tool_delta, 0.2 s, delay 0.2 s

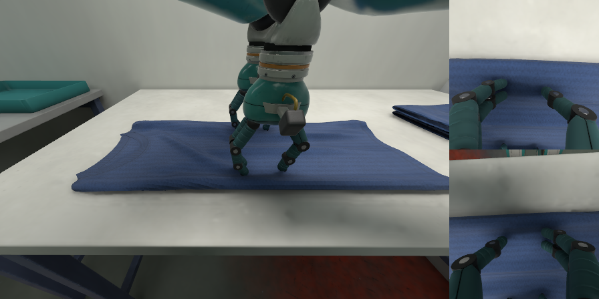R 71 187 211, 0 100 -1, -100 0 0, 55, tips 0 -37 145, 12 36 147, -12 35 146. L 75 187 369, 0 100 0, 100 0 -1, 55, tips 0 37 146, 12 -36 146, -12 -35 146. Base. Head 0 36. Camera 1019, 0 59 81, 100 0 0

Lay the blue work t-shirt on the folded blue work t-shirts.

R499500507499500500501t500500500i500500500m500500500 L500500508500500500499t500500499i500500501m500500500 B500500500 E500500
